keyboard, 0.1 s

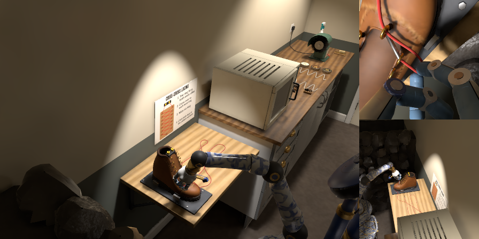R 55 1122 1139, -29 91 29, -62 5 -79, 12, tips 0 27 99, 8 1 145, -8 1 145. Base. Camera 2038, 3 54 84, 100 -5 0

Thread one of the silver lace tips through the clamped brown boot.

> d1 f1 x12
